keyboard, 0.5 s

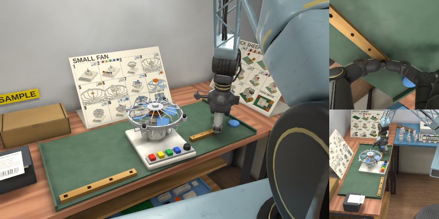R 219 536 872, 2 100 8, 26 -8 96, 8, tips 0 -19 158, 30 114 165, 0 12 160, -30 113 167. Camera 566, 1 46 89, 100 -1 0

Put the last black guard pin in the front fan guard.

> a2 r34 x8 index 0 -10 6 ring 0 -3 2
